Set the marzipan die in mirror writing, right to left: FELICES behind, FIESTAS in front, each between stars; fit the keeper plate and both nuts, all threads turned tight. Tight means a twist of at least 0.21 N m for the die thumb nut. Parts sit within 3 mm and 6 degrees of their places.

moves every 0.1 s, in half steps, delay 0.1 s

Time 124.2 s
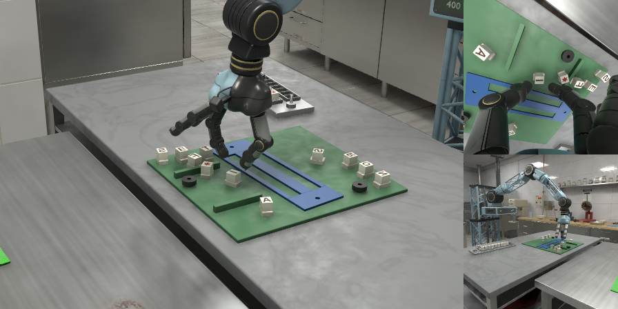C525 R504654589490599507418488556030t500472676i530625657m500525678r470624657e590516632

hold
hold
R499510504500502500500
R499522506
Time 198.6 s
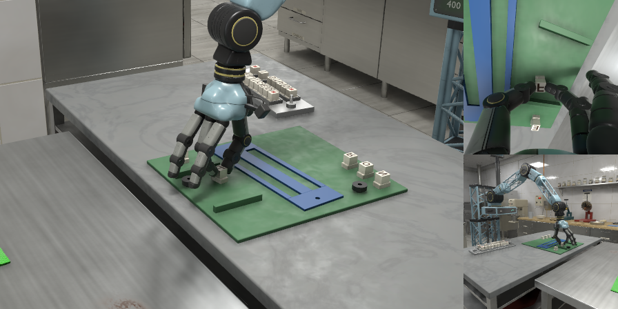C525 R497662593491599491430488429014t500479675i530595676m500517677r470594676e577517644

Rt500499500m500501500
hold
Rt500499499m500500499
Rt500499500m500500499
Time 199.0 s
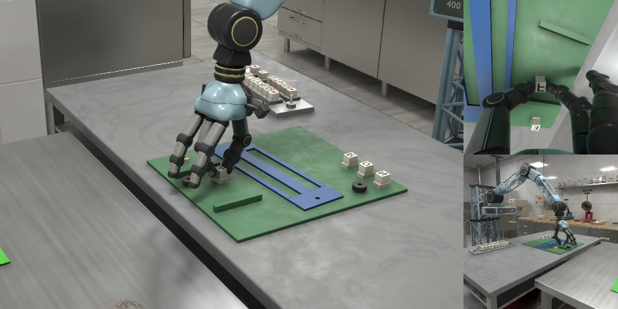C525 R497662593491599491430488429018t500478676i530595676m500519678r470594676e577517644

Rt500495500i500502499m500505500r500502499
Rt500493500i500515492m500507500r500515492
Rt500495500i500520489r500517491
Rt500498500i500522486m500503500r500521488
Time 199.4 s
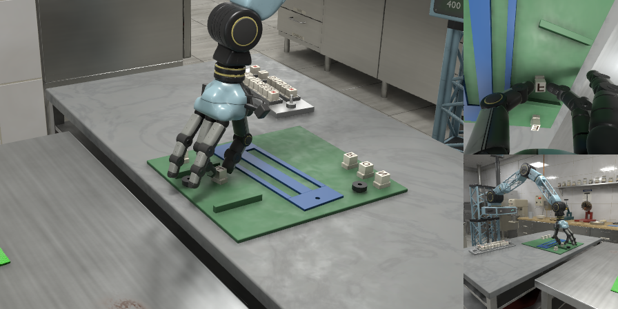C525 R497662593491599491430488429028t500473676i530602673m500524677r470601673e577517644

Ri500516489r500517488
Ri500511491r500512490
hold
Ri500503497
